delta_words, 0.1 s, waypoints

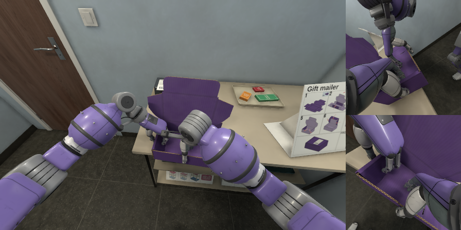R 48 499 260, -5 93 -36, 13 36 92, 68, tips 16 21 124, 21 105 125, 2 103 128, -12 107 122. L -63 491 325, 0 100 0, -100 0 10, 23, tips 15 -32 125, 22 -69 126, 3 -72 127, -10 -38 59. Base. Camera 1359, 0 72 70, 100 0 0

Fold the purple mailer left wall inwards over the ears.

R right 1 down 9 near 5 tipnear 3 close 1t499502500i500502500m500500501r500499500 L away 1 tipright 1 close 19t501491498i501510497m500505499r500500500 B500500501
